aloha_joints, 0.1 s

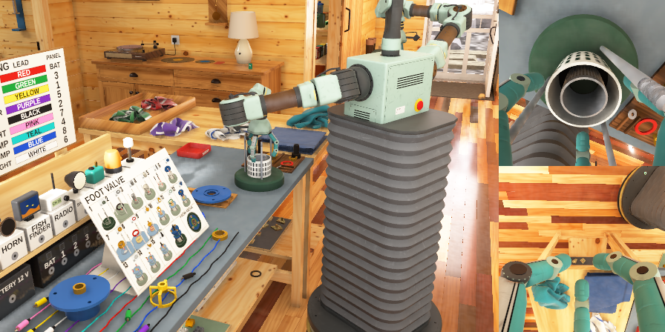R joints -8 116 16 98 -100 113 67, 372 -500 1170, 0 0 -100, 0 100 0, 30, tips 0 -23 146, 20 12 147, -20 12 147. L joints 68 61 -79 124 -138 109 27, 390 288 901, 0 0 -100, 100 -2 0, 99, tips 0 60 147, 49 -27 147, -49 -27 147. Torso joints 396. Base. Camera -1099 1510 1601, 73 -58 -36, -62 -78 -1
[1.189, 1.058, -1.377, 2.164, -2.415, 1.895, 0.463, 0.70, 0.000, 0.060, 0.147, 0.049, -0.027, 0.147, -0.049, -0.027, 0.147, -0.141, 2.031, 0.271, 1.708, -1.748, 1.967, 1.171, 0.21, 0.000, -0.023, 0.146, 0.020, 0.012, 0.147, -0.020, 0.012, 0.147, 0.396, 0.000, 0.000, 0.000]

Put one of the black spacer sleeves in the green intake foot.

[1.192, 1.060, -1.376, 2.166, -2.412, 1.899, 0.462, 0.75, 0.000, 0.061, 0.147, 0.053, -0.030, 0.147, -0.053, -0.030, 0.147, -0.141, 2.031, 0.271, 1.708, -1.748, 1.967, 1.171, 0.21, 0.000, -0.023, 0.146, 0.019, 0.011, 0.147, -0.019, 0.011, 0.147, 0.396, 0.000, 0.000, 0.000]
